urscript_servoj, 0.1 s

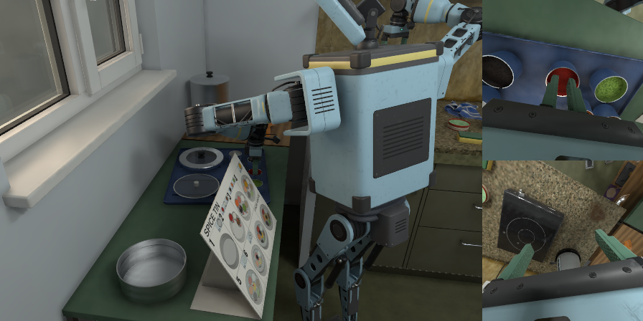R joints 13 117 11 98 118 -96 12, 354 -507 455, 0 0 -100, 0 100 0, 110. L joints 81 46 -101 116 -116 74 -47, 351 196 54, -1 0 -100, -84 54 1, 16. Torso joints 497. Base. Camera -797 912 832, 77 -43 -48, -49 -87 0
servoj([0.2196, 2.0428, 0.1917, 1.7114, 2.0678, -1.6764, 0.2162]) # right
rq_move(0) # right
servoj([1.4086, 0.8026, -1.7632, 2.0317, -2.0257, 1.2911, -0.8240]) # left
rq_move(217) # left
set_torso([0.497])
set_base([0.000, 0.000, 0.0000])

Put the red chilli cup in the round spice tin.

servoj([0.2188, 2.0429, 0.1919, 1.7110, 2.0679, -1.6761, 0.2159]) # right
servoj([1.4048, 0.8023, -1.7651, 2.0295, -2.0316, 1.2877, -0.8229]) # left
